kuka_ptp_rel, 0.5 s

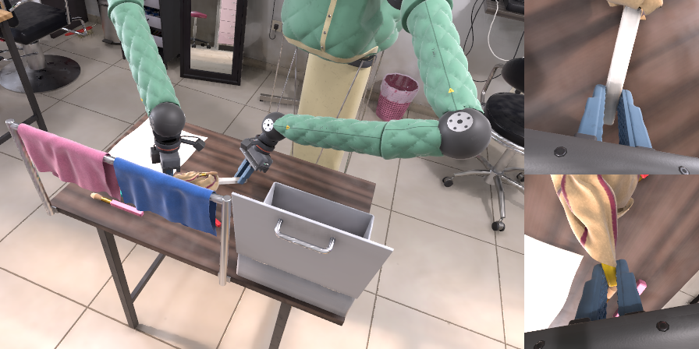R joints 87 24 -114 88 84 -65 -80, 821 -41 857, 5 -4 -100, 55 84 -1, 11. L joints 70 42 -112 120 24 -58 78, 625 72 792, 47 -22 -85, -43 -91 0, 15. Torso joints 780. Camera 1330 587 1653, -62 -38 -69, -60 80 10

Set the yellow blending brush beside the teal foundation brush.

R: PTP_REL {A1 0.04, A2 0.16, A3 0.08, A4 -0.03, A5 0.00, A6 -0.03, A7 -0.19}
R: GRIP(0.0)
L: PTP_REL {A1 -0.01, A2 0.03, A3 0.01, A4 0.15, A5 -0.11, A6 -0.14, A7 0.07}
L: GRIP(8.2)
